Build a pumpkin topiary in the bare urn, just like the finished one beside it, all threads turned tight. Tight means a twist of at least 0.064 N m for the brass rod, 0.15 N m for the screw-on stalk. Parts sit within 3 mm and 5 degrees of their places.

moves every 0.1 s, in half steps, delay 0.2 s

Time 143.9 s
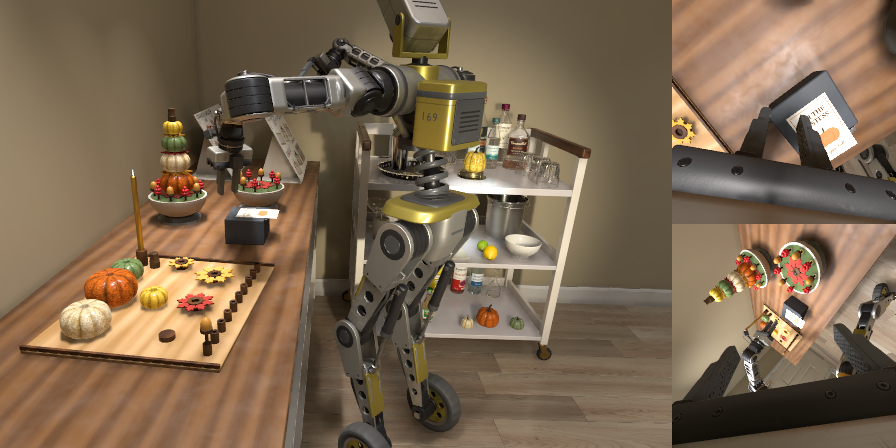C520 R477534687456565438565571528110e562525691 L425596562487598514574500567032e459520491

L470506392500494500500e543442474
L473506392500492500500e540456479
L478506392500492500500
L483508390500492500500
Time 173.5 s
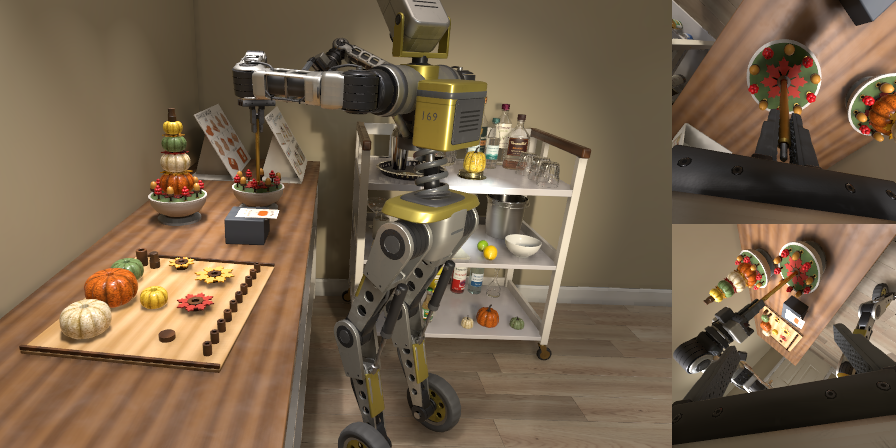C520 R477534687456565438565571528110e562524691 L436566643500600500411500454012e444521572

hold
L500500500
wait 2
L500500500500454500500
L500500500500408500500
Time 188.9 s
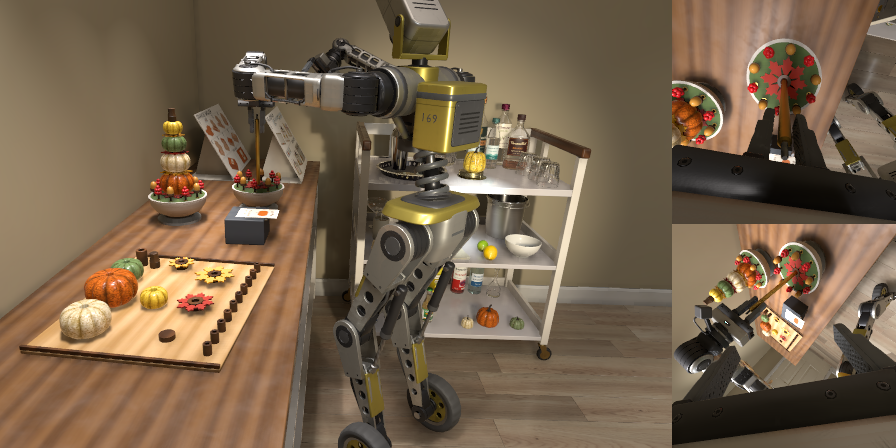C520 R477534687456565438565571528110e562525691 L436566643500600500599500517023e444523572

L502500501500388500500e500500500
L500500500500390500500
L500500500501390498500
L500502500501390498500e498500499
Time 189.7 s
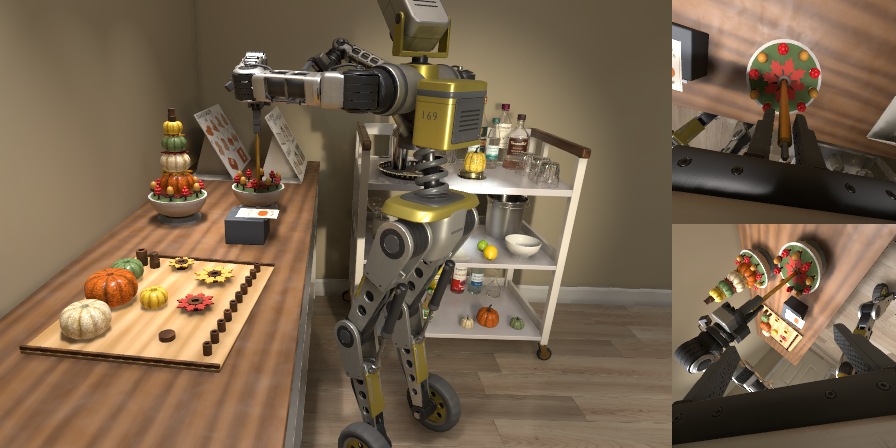C520 R477534687456565438565571528110e562524691 L436566643500600500473500596023e444524572

L500502500500390500500
L500498500501398498500
L500498500501436498500
L500500500500476500500
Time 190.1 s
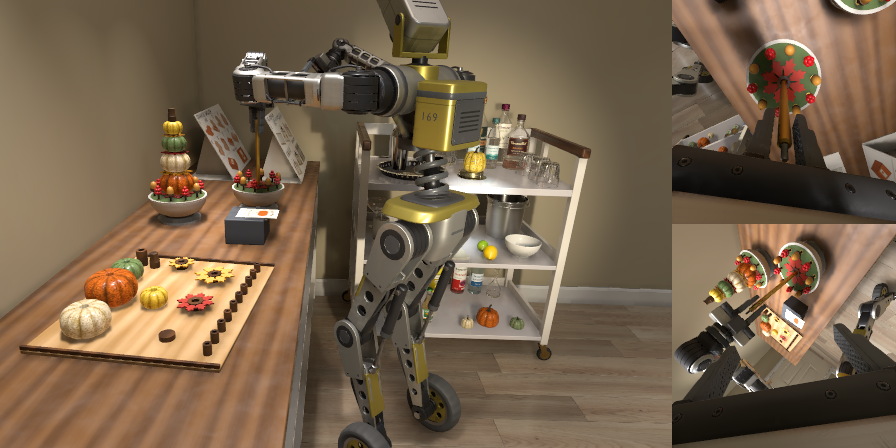C520 R477534687456565438565571528110e562525691 L436566643500600500411500546023e444524572

L500500500
L500500500500502500485
hold
L500500500500500500500
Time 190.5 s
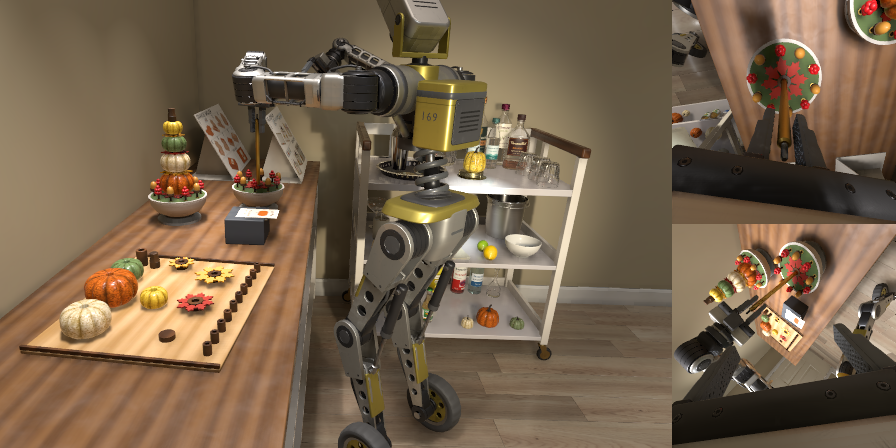C520 R477534687456565438565571528110e562525691 L436566643500600500407500537012e444524572

hold
L500500500500508500495
L500500500500546500500
L500502500500588500500e498494499
L500502500500606500500
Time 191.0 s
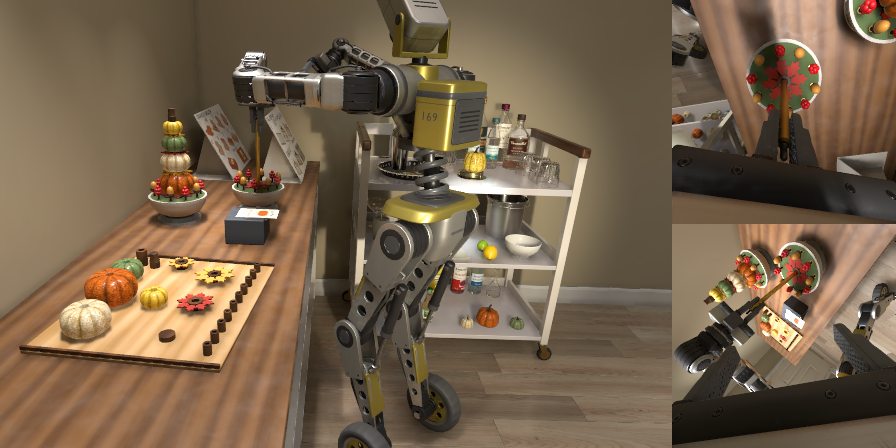C520 R477534687456565438565571528110e562525691 L436566643500600500410500543012e444524572

L500502500500610500500
L500502500500612500500
L501502498500610500500e497496498
L501502498500610500500
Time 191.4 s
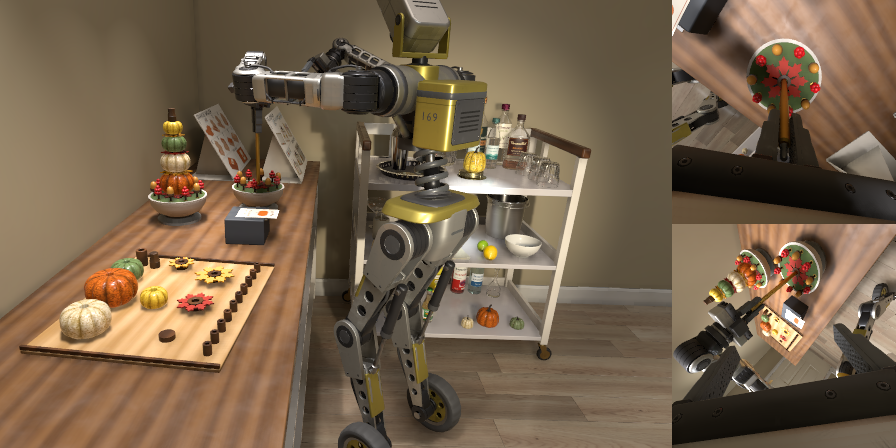C520 R477535687456565438565571528110e562525691 L436566643500600500468500595012e444524572

L501502498500610500500
L501502498500610500500
Re500502500 L501502498500610500500e499494497
L501502498502612501500
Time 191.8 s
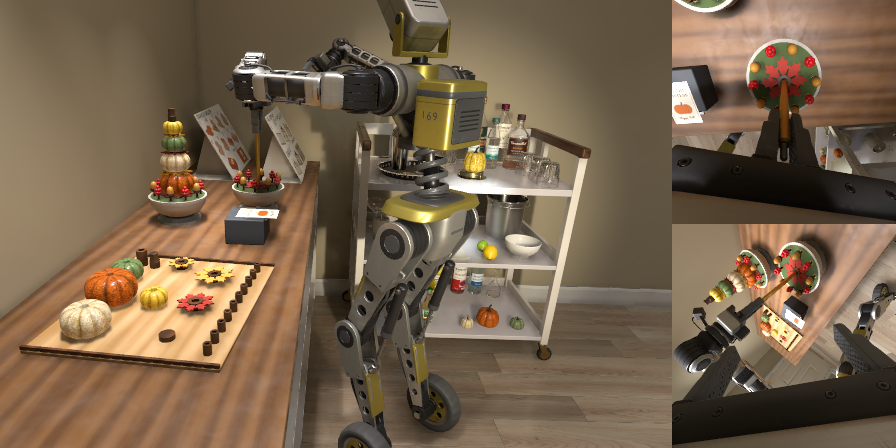C520 R477535687456565438565571528110e562524691 L436566643500600500549500587012e444523572

L501502498502612501500
L501502498500610500500
L501502498500610500500
L501502498500610500500e499496497
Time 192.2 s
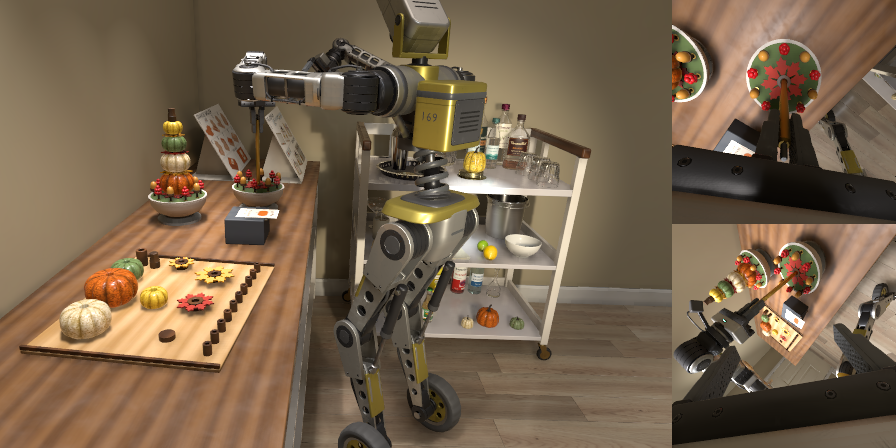C520 R477535687456565438565571528110e562525691 L436566643500600500598500522012e444523572

Re497506498 L499502497500610500500
L499502497500610500500
L499502497500610500500
L499502497500610500500e499496497
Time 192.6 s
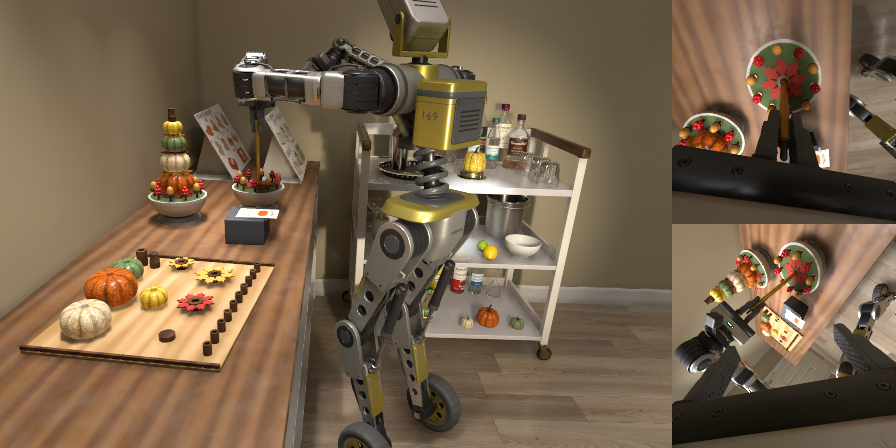C520 R477535687456565438565571528110e562525691 L436566643500600500582500442012e444522572

L499502497500610500500
L498502499500610500500
L498502499500610500500
Re500500500 L498502499500610500500e499496497
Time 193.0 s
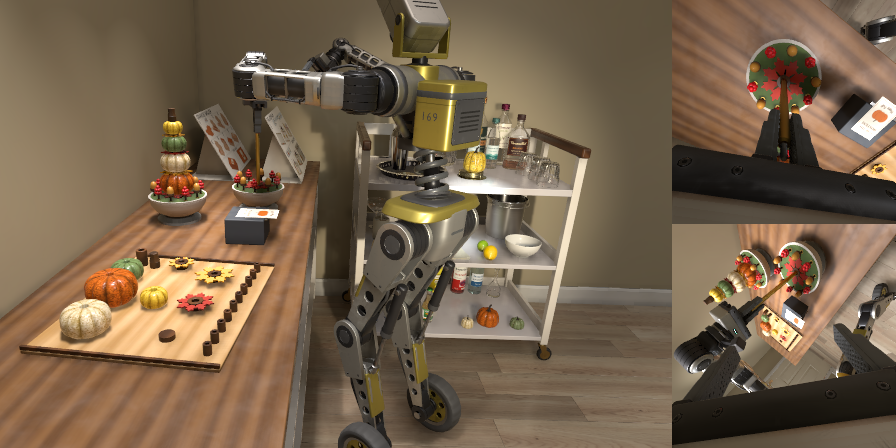C520 R477535687456565438565571528110e562525691 L436566643500600500512500401012e444522572

L498502499500612500500
L500502500500612500500
L501502498500604500500
L501502498500564500500
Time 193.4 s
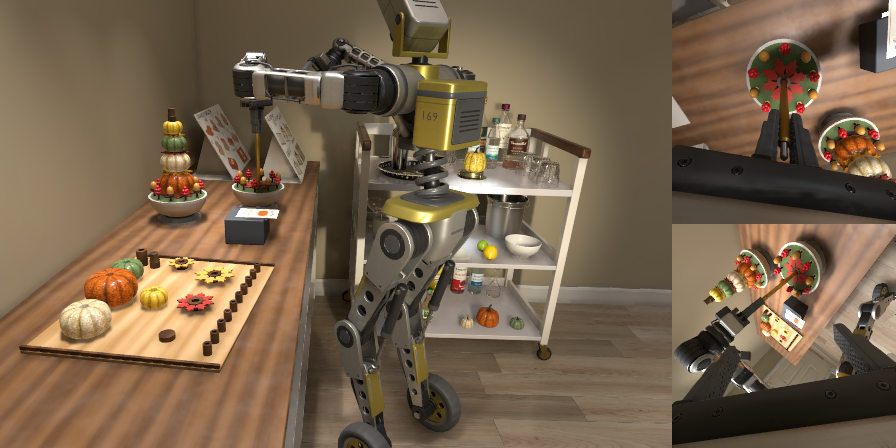C520 R477535687456565438565571528110e562525691 L436566643500600500434500425013e444522572

L500502500500524500500
hold
hold
L500502500500500500519
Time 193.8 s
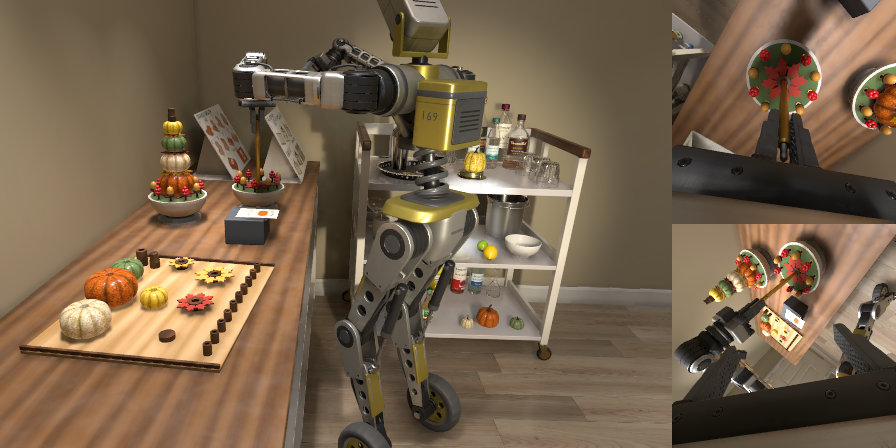C520 R477534687456565438565571528110e562525691 L436566643500600500410500456012e444522572

hold
hold
hold
hold
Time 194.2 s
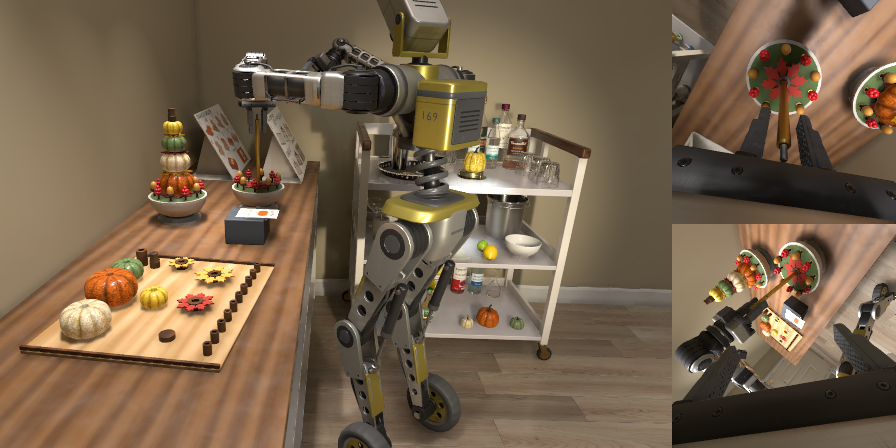C520 R477534687456565438565571528110e562525691 L436567643500600500410500456031e444522572

hold
L500490500500476500500
L500482500500450500500e501488498
L499474502500422500500e502482504
L499468502500400500500e502480504
L500464500500392500500
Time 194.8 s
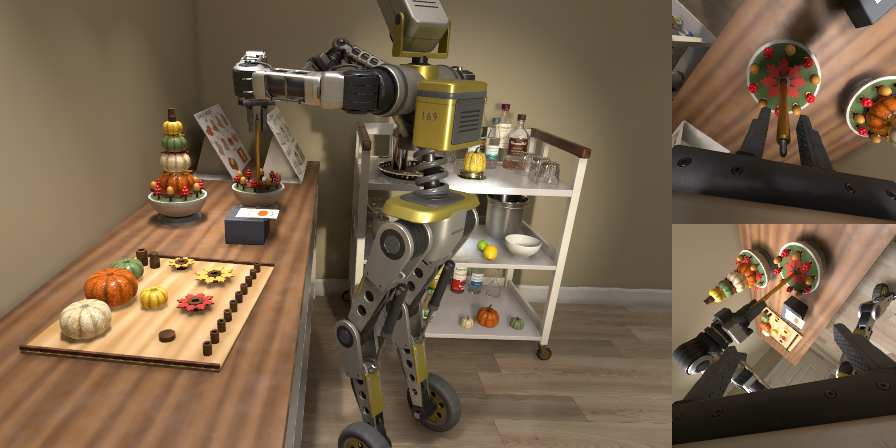C520 R477535687456565438565571528110e561526690 L436564643500600500425500434031e444520572

L501462498500390500500
L500464500500390500500
L500464500500390500500
L500466500500390500500e504478505
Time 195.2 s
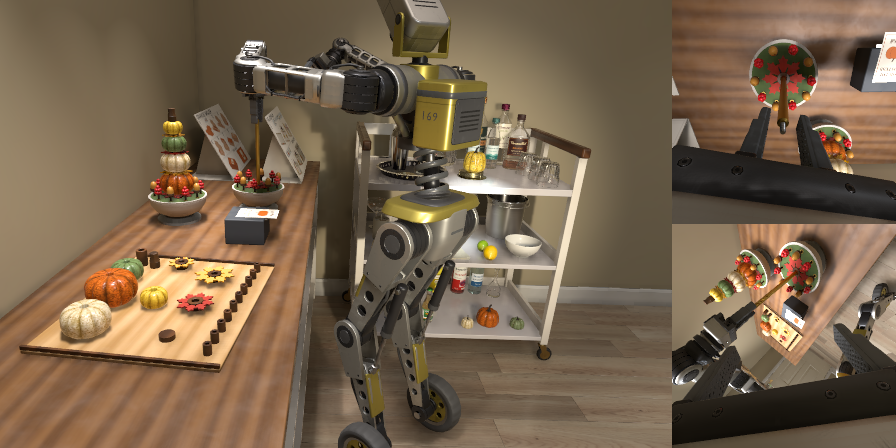C520 R477534687456565438565571528110e562525691 L436556643500600500497500400031e444517573

L500468500500394500500e505476503
L500476500500414500500
L500482500500438500500
L500490500500466500500
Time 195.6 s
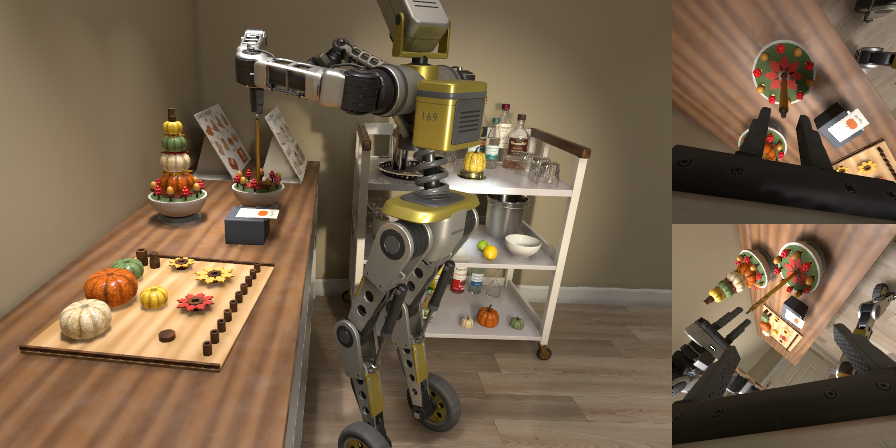C520 R477535687456565438565571528110e561526690 L436549643500600500569500428031e445513574

L500496500
hold
hold
L501494498500496500500
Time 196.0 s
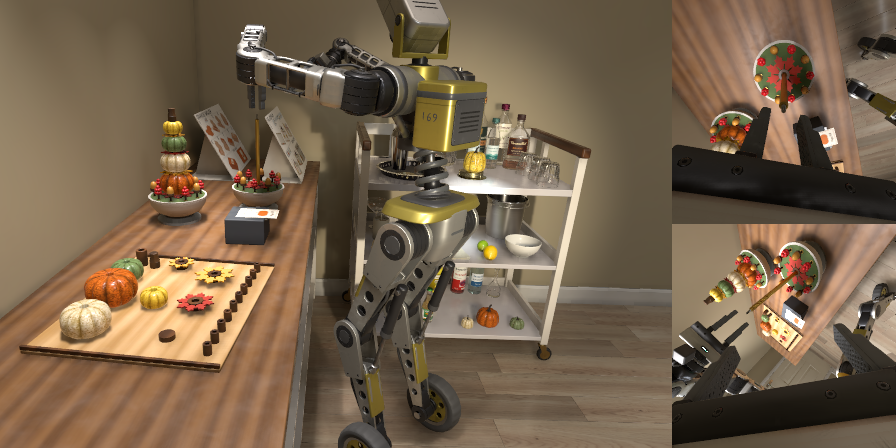C520 R477534687456565438565571528110e561526690 L436547643500600500583500445031e446512574

L500490496502492501500
L499498495504482500500
L500514493506472501500
L501526491506468501500
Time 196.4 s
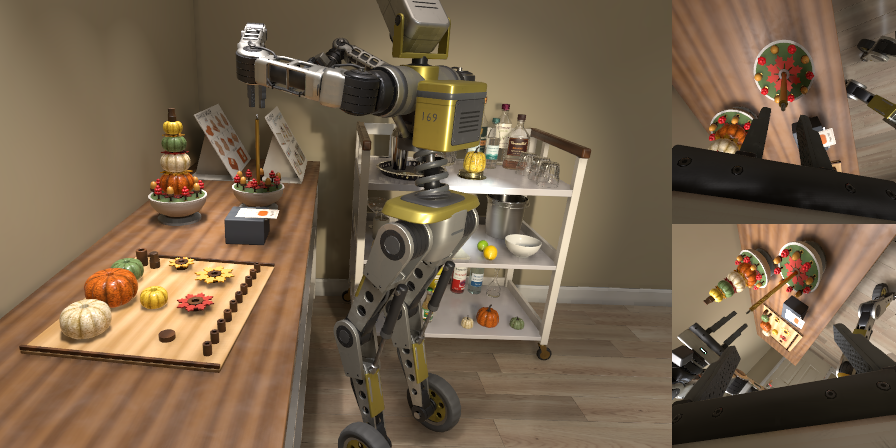C520 R477534687456565438565571528110e561526690 L436546642499600501586501448031e445512573

L499530490506466501500
L500534488506464501500
L500534488508462502500
L500534488508464502500e489514471
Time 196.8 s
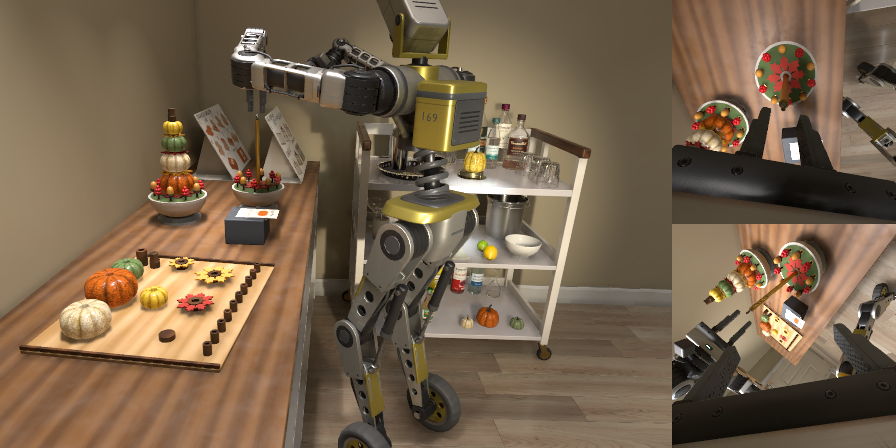C520 R477534687456565438565571528110e561526690 L436551640497600506596504472031e442516567

L499534490508464502500
L499534490506464501500
L500534488506464501500
L500532488508464502500
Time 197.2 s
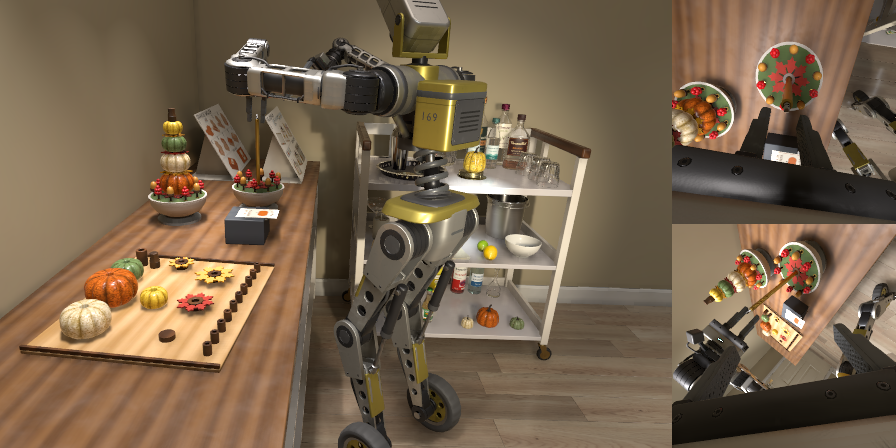C520 R477534687456565438565571528110e561526690 L436559638493599510600507500031e440520561

L498534487508464502500
L498534487508464502500
L500534488506464501500
L500532488507464500500
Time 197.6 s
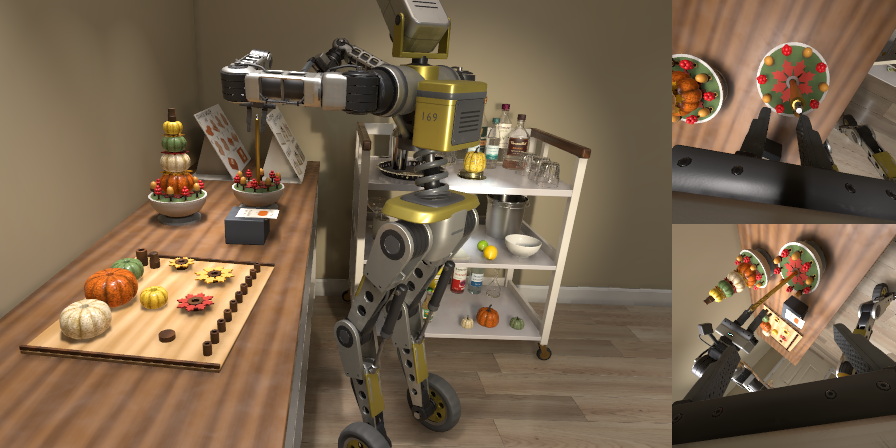C520 R477534687456565438565571528110e561526690 L436566635488598513596508528031e439524556

L498534487508464502500
L498534487508464502500e498512483
L498534487506462501500e498508483
L500532488506462501500
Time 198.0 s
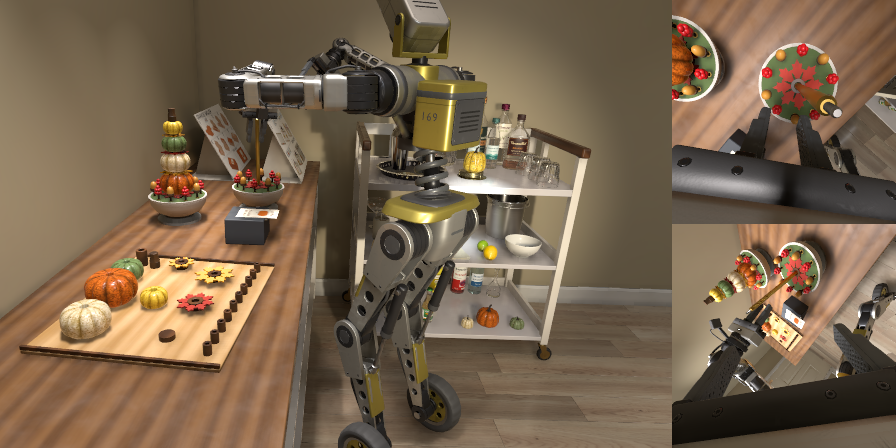C520 R477534687456565438565571528110e561525690 L436574633483597515584507553031e438528552

L500534488508464502497
L498532487508464502497
L498532487508464502500
L500534488508464502500
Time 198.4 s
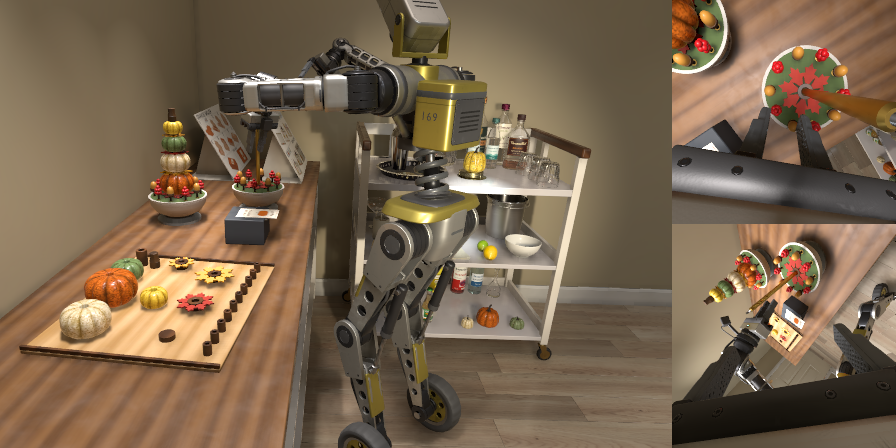C520 R477535687456565438565571528110e561526691 L435581630477596515566504575028e438531550

L500536488506466501500
L498544492504476500500
L499552495502486501500
L500546496
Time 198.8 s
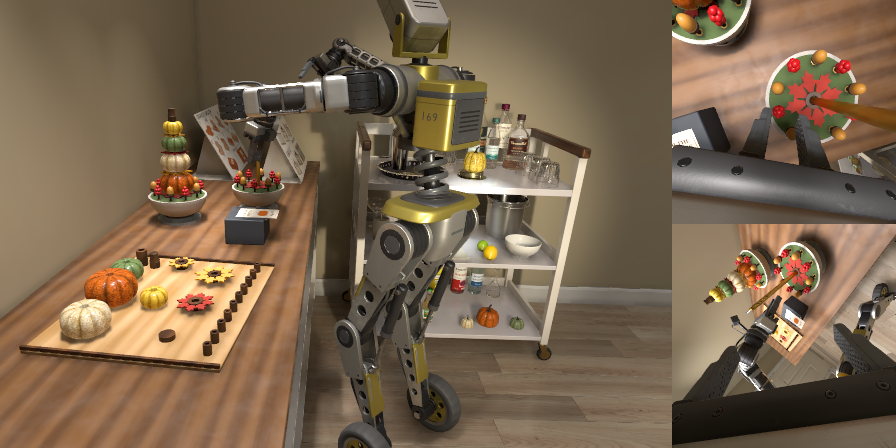C520 R477534687456565438565571528110e561525690 L435589627472595513544500590028e439535549

L501532498
L500516500
hold
hold
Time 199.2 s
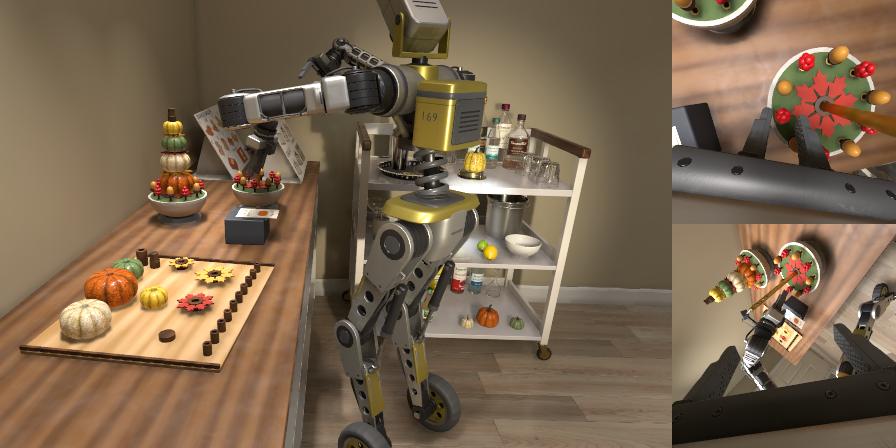C520 R477534687456565438565571528110e561525690 L435598626471595512540500591028e440539549

L502510501
L500522500
L500534500e502508501
L499540502e502508501
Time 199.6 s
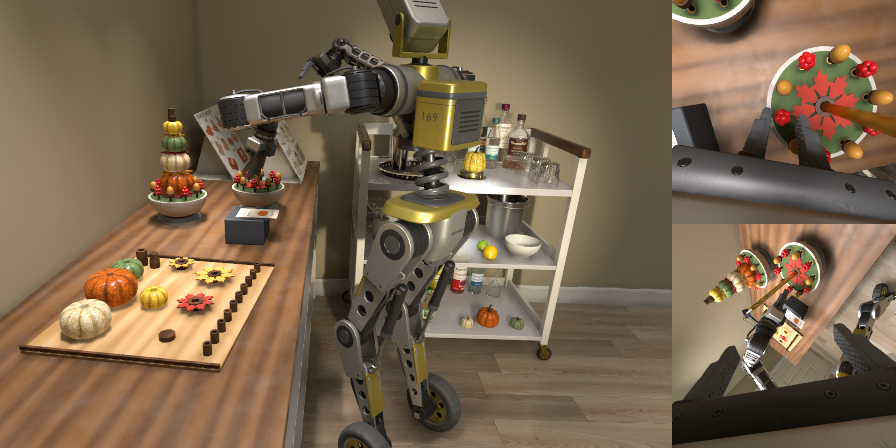C520 R477534687456565438565571528110e561525690 L435600627472595512541500591028e440540549

L500534500
L500524500500502500500
L500512500
hold
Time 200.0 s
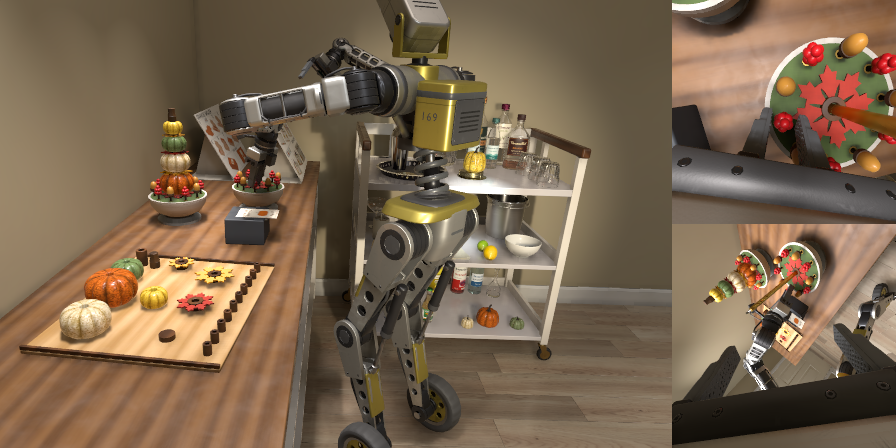C520 R477535687456565438565571528110e561526690 L435607627472595512541500591028e440542550

hold
L500498500500500500490
hold
hold
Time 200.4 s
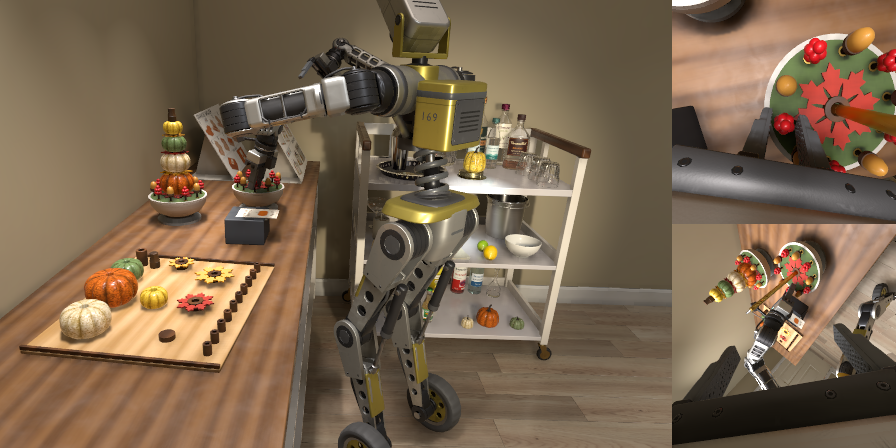C520 R477534687456565438565571528110e561526690 L435608627472595513541500591026e440542550

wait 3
L500496500503500502500
L501492498506500506500
L502486497508500510500
L502480497509500512500
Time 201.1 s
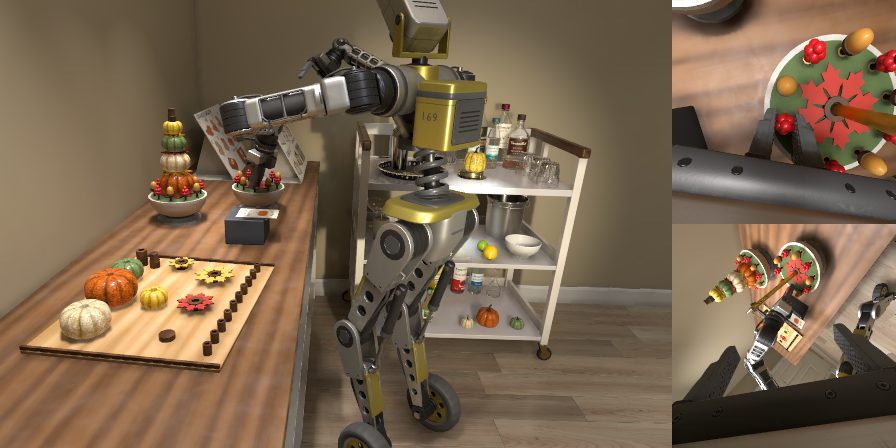C520 R477535687456565438565571528110e561526690 L435607627470594514541499591020e440542548

L503468499
L500458500
L500464500
L500476500
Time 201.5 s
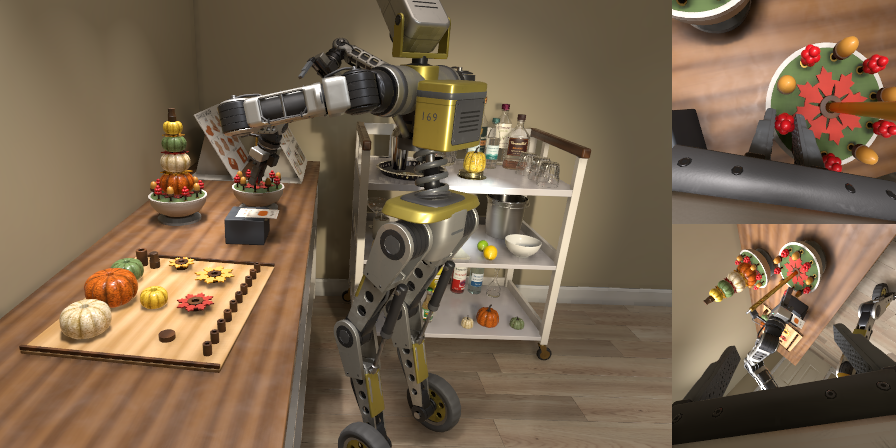C520 R477534687456565438565571528110e561526690 L435602626465592519542497591020e440540546

L500488500
hold
hold
L500514500
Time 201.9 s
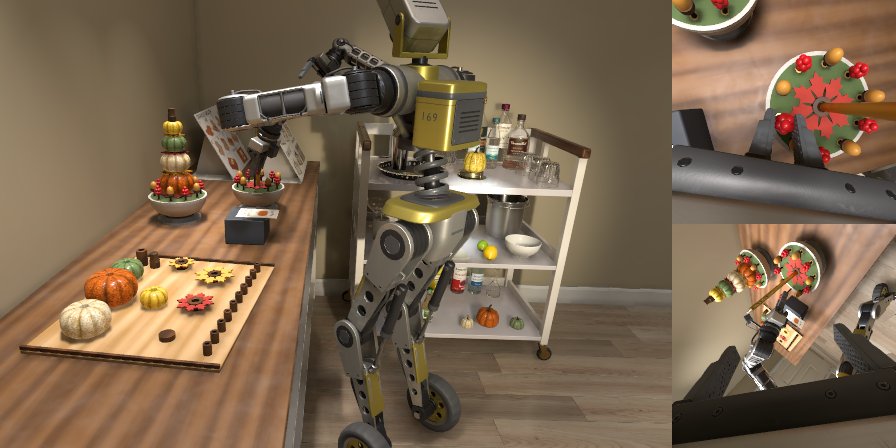C520 R477534687456565438565571528110e561526690 L435597626465592519542498591020e439539546

L502528501
L502536501
L500538500
L500536500
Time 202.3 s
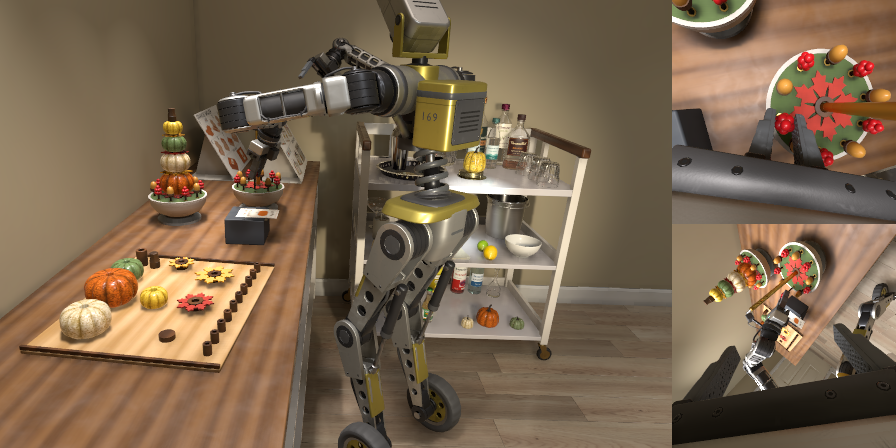C520 R477534687456565438565571528110e561526690 L436601626465592519542498591020e440541546

L500528500
L500516500
hold
hold
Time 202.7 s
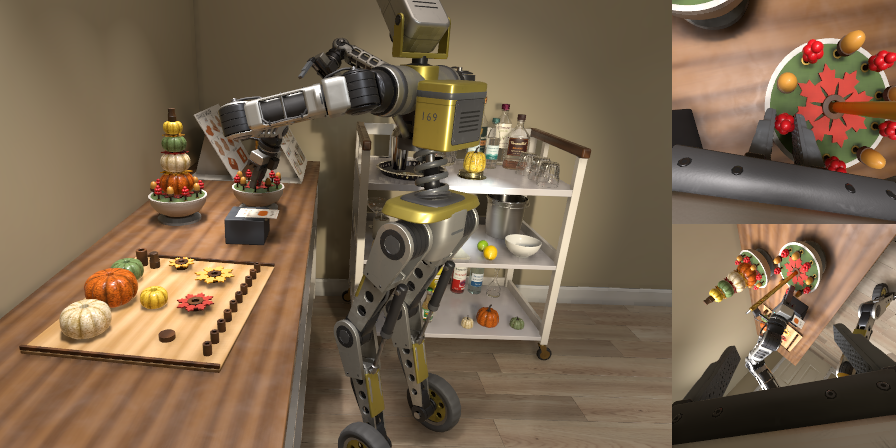C520 R477534687456565438565571528110e561526690 L435608626465592518542498591020e441544547

L500500500501500498511
hold
hold
hold
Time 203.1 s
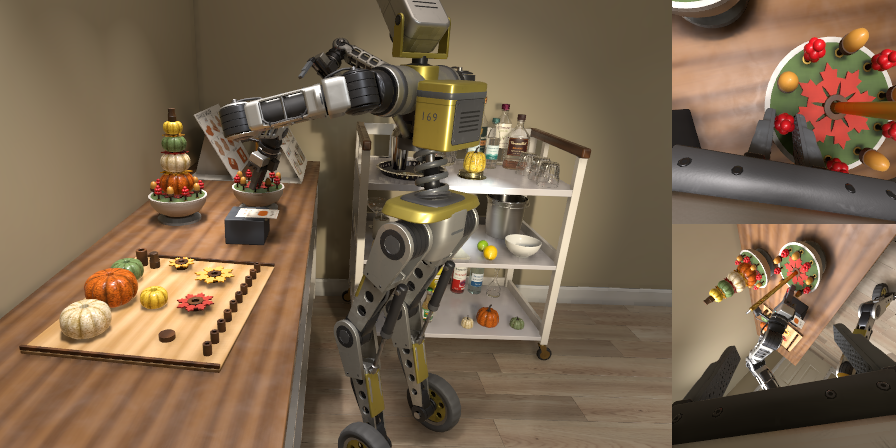C520 R477534687456565438565571528110e561526690 L435608626465592519542497591031e441544546

hold
hold
hold
hold
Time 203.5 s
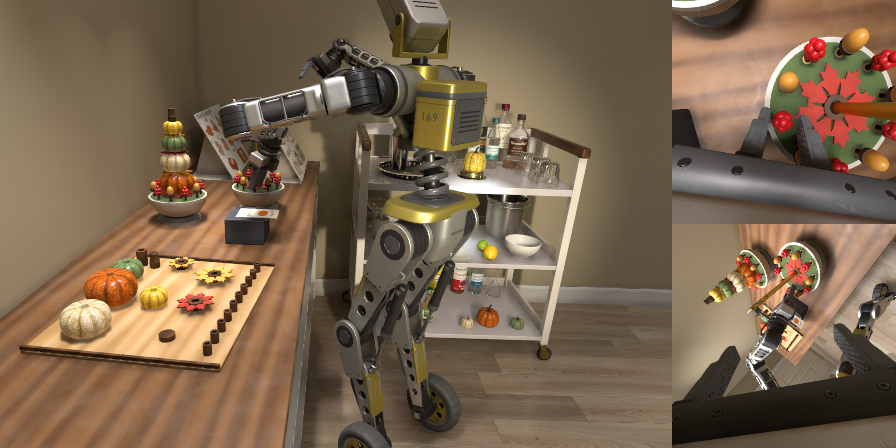C520 R477534687456565438565571528110e561526690 L435608626465592519542497591031e441544546

hold
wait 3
L498500499504500498500e497490494
L497498498506500494500e496490486
L495496497506500494500
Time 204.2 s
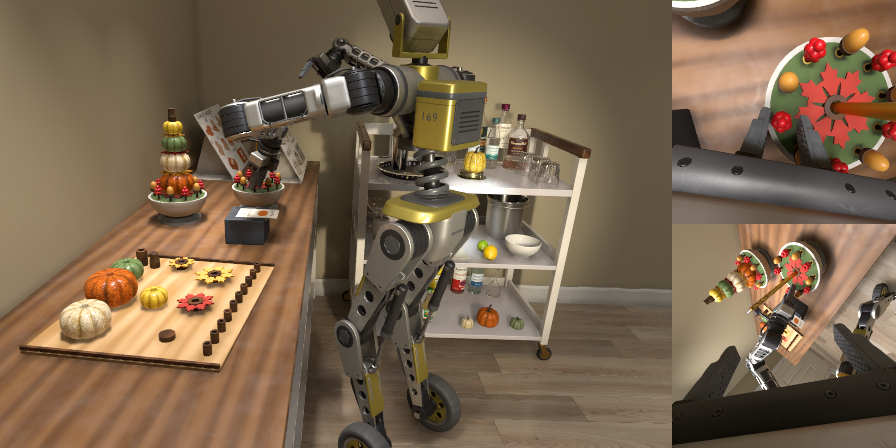C520 R477535687456565438565571528110e561526690 L435608626466592519542496591031e440543546

L499498497506500494500
hold
hold
hold
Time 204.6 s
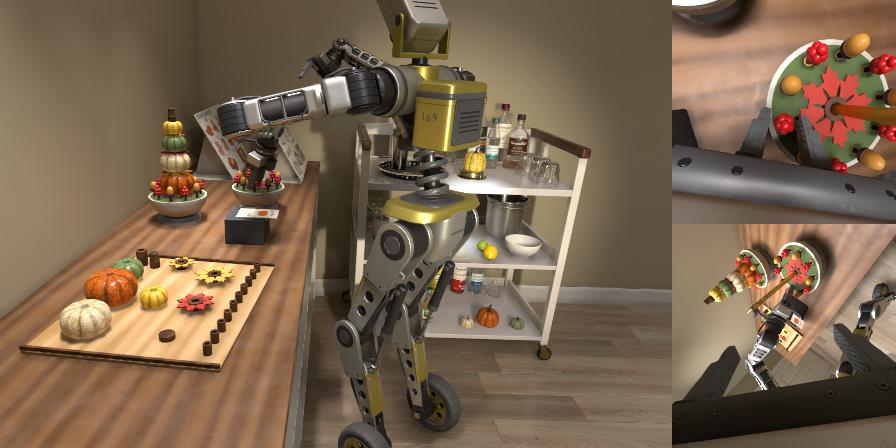C520 R477534687456565438565571528110e561526690 L435608626470592523541491591031e440542543

L499500502500500500487
hold
hold
L500500500
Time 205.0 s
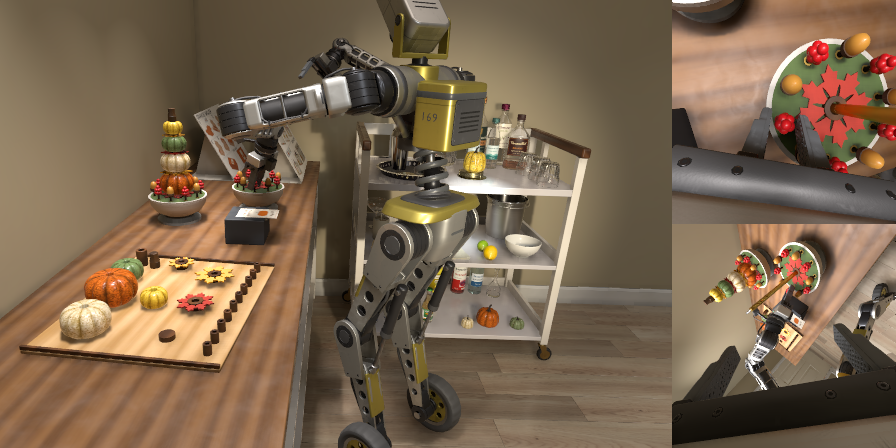C520 R477534687456565438565571528110e561526690 L435608626470592523541491591020e440543543

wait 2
L502498501497500505500
L502496504493500508500
L502498504494500506500
L502502501497500505500
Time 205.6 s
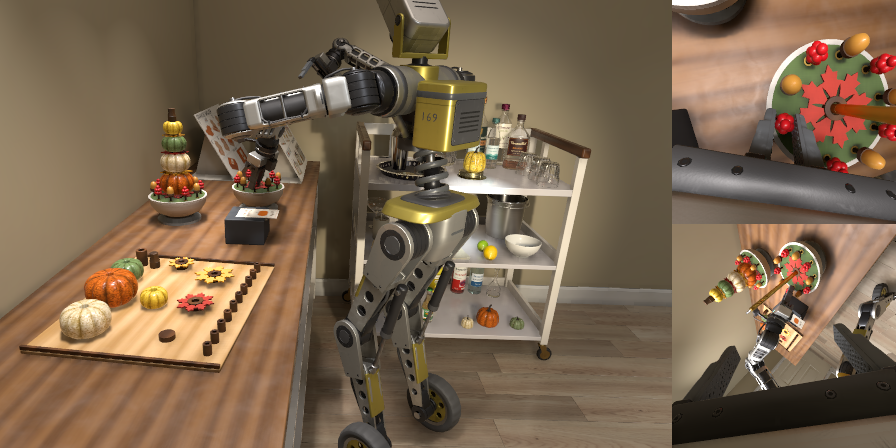C520 R477534687456565438565571528110e561526690 L435607626467592521542494591020e440543545

hold
hold
hold
L500502500500500500512
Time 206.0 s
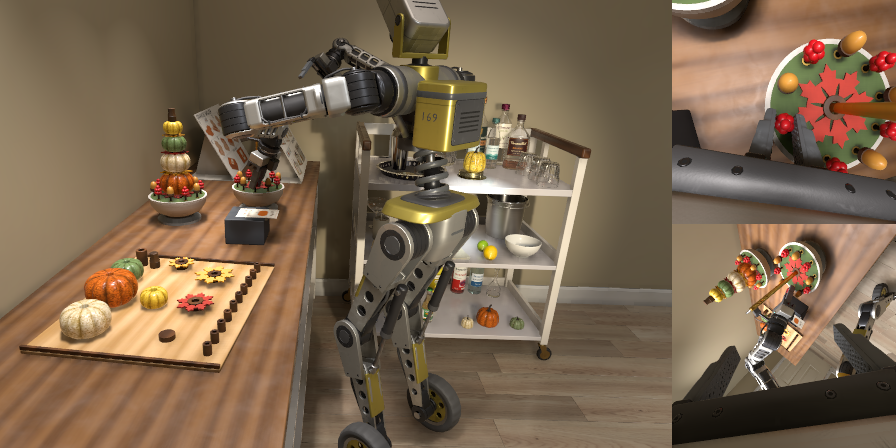C520 R477534687456565438565571528110e561526690 L435607626465591520542496591020e440543546

hold
L500500500
hold
hold
hold
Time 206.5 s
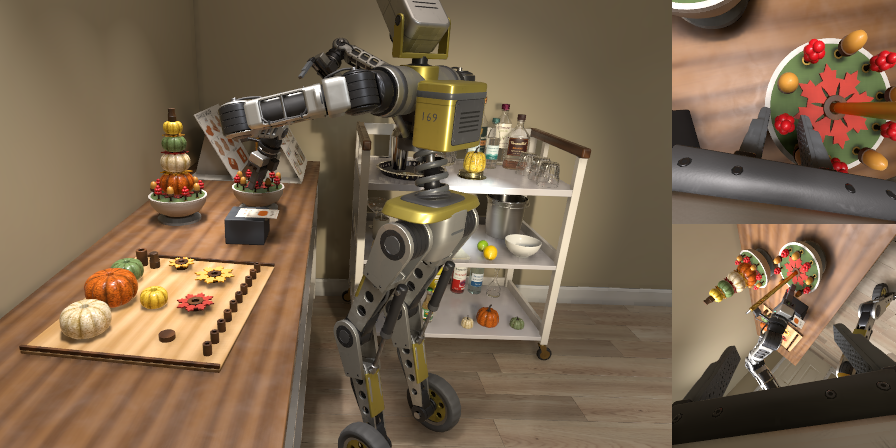C520 R477534687456565438565571528110e561526690 L435608626465591520542496591032e440543546

hold
hold
hold
hold
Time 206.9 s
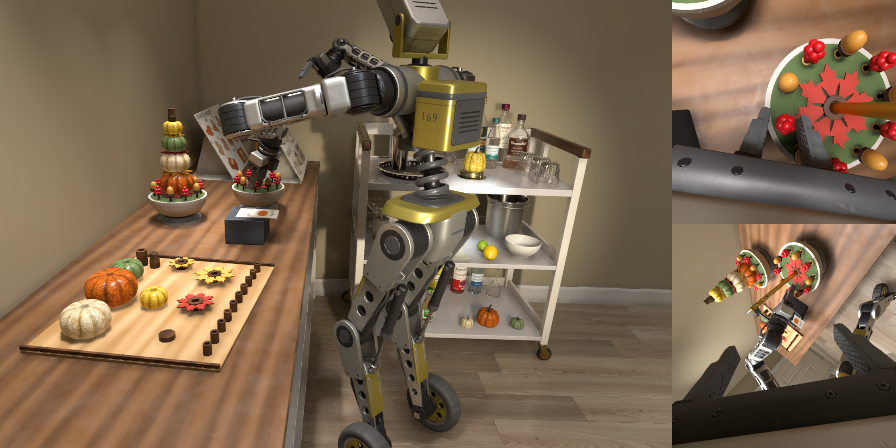C520 R477534687456565438565571528110e561526690 L435608626465591520542496591032e440543546

L500486500
L500466500
L499446497500498500500
L495436488499494502500
L479452460498482503500
